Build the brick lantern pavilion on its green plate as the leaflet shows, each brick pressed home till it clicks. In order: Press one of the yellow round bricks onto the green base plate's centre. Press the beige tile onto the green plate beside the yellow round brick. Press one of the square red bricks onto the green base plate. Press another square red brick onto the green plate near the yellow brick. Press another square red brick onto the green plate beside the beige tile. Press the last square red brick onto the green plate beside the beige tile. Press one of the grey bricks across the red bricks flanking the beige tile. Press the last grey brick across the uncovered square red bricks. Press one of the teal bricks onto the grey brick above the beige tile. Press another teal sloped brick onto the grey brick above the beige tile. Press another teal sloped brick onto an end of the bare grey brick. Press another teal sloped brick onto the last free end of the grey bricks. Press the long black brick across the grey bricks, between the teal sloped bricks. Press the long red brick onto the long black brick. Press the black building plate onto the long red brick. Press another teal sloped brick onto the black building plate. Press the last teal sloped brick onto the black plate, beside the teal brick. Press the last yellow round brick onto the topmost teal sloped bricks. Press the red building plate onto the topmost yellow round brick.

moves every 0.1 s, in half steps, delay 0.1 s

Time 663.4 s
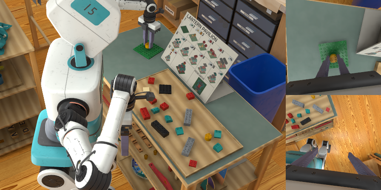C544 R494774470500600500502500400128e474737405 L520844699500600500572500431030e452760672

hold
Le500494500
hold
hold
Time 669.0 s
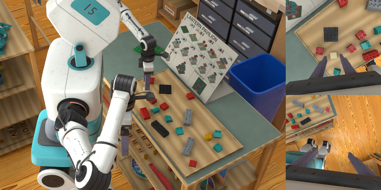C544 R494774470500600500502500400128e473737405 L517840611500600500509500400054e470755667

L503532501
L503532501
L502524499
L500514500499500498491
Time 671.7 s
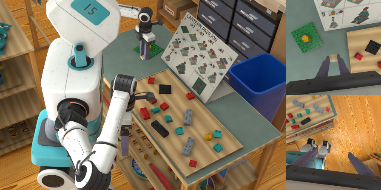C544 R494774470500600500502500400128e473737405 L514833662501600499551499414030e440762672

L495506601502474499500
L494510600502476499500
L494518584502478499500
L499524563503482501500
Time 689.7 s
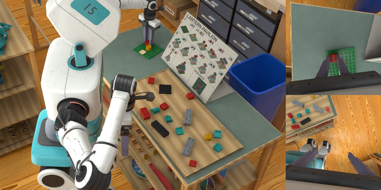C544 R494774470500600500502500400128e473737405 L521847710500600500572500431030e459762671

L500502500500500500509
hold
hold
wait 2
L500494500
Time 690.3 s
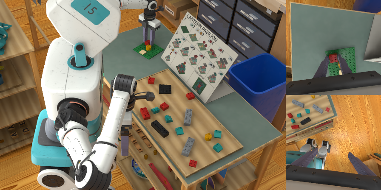C544 R494774470500600500502500400128e473737405 L521847710500600500572500431039e459762671

L500482500
L500460496500502500500
L499434487500504500503
L500430463500506500504
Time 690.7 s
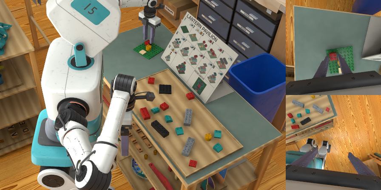C544 R494774470500600500502500400128e473737405 L521841709500600500571500430039e457761671

L500448431498508501500
L508472408498510501500
L520490401500510500500
L532498399500508500505
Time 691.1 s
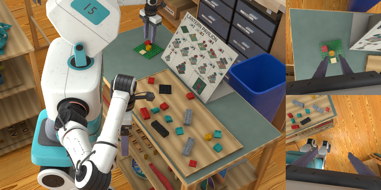C544 R494774470500600500502500400128e473737405 L522831693501600501567500425043e450759672

L540502399498508501500
L543502402497510502500
Re498500501 L549500403498510501500e549488493
L550500405498510501504
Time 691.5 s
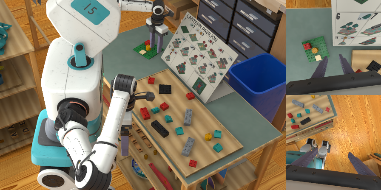C544 R494774470500600500502500400128e474737405 L531831671500600501561501421048e454759671

L553498408499510498500
L552502409497510499500
L553500408497508499500
L553500408500508500503
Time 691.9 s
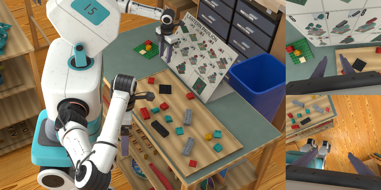C544 R494774470500600500502500400128e473737405 L543831651500600500555500417052e468757668

L553500408500510500500e573490466
L554500409499510498500e572488461
L553500410499510498500e568488457
L552502409499508498500
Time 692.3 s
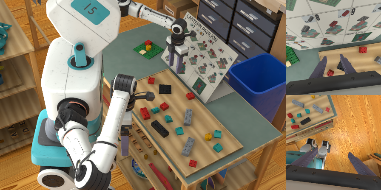C544 R494774470500600500502500400128e473737405 L554831630500600500549500413055e484755661

L554502409500508500500
L552504409500510500500
L551510411499510498500
L547518421499508498500
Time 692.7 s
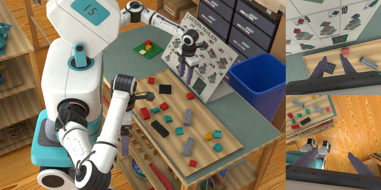C544 R494774470500600500502500400128e473737405 L566832610500600501543501410055e499754648

L538526437499506498500
L522528462499506498500
L510524485
L503518498e504502495
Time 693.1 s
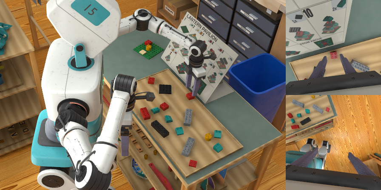C544 R494774470500600500502500400128e473737405 L573837599500600500539500408055e509758637

L500512500
L500506500
hold
hold
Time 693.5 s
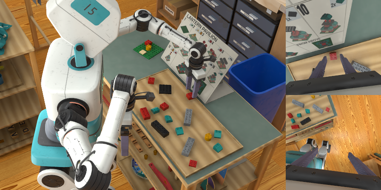C544 R494774470500600500502500400128e473737405 L573839598500600500539500408055e509758636

hold
L500514500500500500490
L500528500
L500528500
L500518500
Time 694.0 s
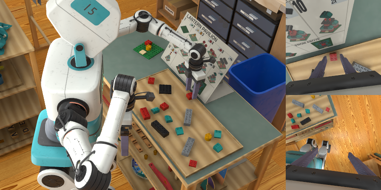C544 R494774470500600500502500400128e473737405 L573843599500600500539500408055e509760636

L500512500
L500508500
hold
L500500500500500500493
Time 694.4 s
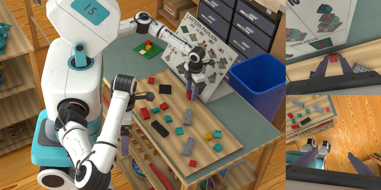C544 R494774470500600500502500400128e473737405 L573846599500600500539500408045e509761636

L500500500500500500460
L500500500500500500462
hold
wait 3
L500488500
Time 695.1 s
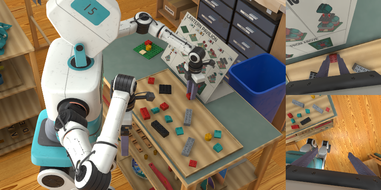C544 R494774470500600500502500400128e473737405 L573846599500600500539500408030e510761636

L499472503
L492452514500506500500
L480440530500514500500
L466448558501522502500e461470549
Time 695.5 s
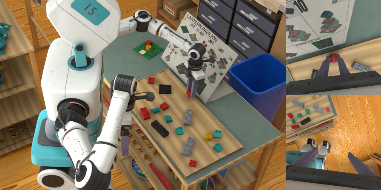C544 R494774470500600500502500400128e473737405 L572840600501600500537500407030e508759638

L453468579501528502500e448480562
L446486588499530503500e438492565
L445492589499528503500e433496561
L446496588501528502500
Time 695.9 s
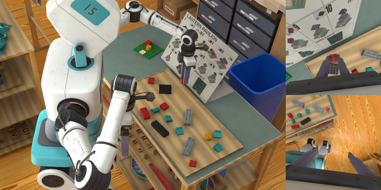C544 R494774470500600500502500400128e473737405 L563832616501600500518500402030e497754651

L447498590500530500500
L446500591500530500500
L446500591501530502500
L447500590503528501500e435502532
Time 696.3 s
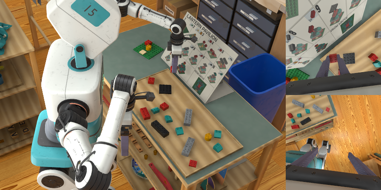C544 R494774470500600500502500400128e473738405 L551831635501600499496499400030e481756663

L447500590501528502500
L447502590500530500500
L448502591500530500500
L451500592502530499500
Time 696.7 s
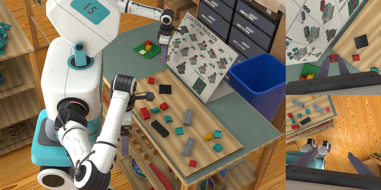C544 R494774470500600500502500400128e473737405 L539831655500600499473500404030e465757669

L454500593503530501500
L458500597501530502500
L468500598501528502500
L492502596502528499500
